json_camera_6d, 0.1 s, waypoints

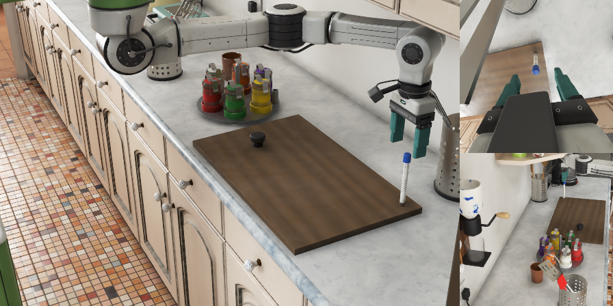R 394 -19 1536, 3 87 49, 40 44 -81, 72. Base. Camera 1824, -3 -87 -49
{"arm": {"position": [0.394, -0.019, 1.536], "rotation": [0.917, -0.220, 0.334, 0.398, 0.436, -0.807], "gripper": 0.072}, "base": [0.000, 0.000, 0.000]}

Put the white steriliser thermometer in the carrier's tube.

{"arm": {"position": [0.395, -0.012, 1.540], "rotation": [0.916, -0.225, 0.331, 0.399, 0.443, -0.803], "gripper": 0.036}, "base": [0.000, 0.000, 0.000]}
